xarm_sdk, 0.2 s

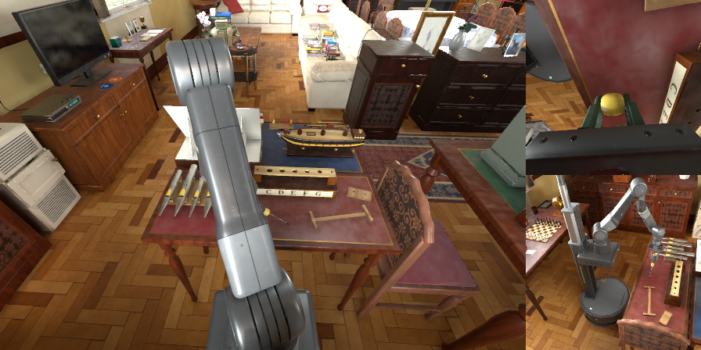R 489 38 104, -4 -31 -95, 99 -11 0, 32. Base. Head 0 43. Camera -85 1 796, 73 0 -68, 0 -100 0
arm.set_servo_cartesian([489.3, 38.1, 103.8, -179.9, 18.2, 83.6])
arm.set_gripper_position(245)
base.move(0.0, 0.0, 0.0)
head.move(0.0, 43.0)

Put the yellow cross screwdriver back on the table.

arm.set_servo_cartesian([492.0, 60.0, 72.5, -180.0, 10.2, 83.6])
arm.set_gripper_position(177)
base.move(0.1, 0.0, 0.0)
